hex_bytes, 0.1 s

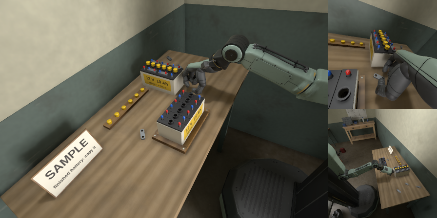R 72 502 619, -26 96 -13, -46 -1 89, 13, tips 22 34 129, 24 79 130, 8 52 89, -13 49 80. Base. Camera 539, -6 70 71, 100 9 0

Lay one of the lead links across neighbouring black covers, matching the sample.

8118298287CC8048D1E2E800800800800800800800800800800800800800800800
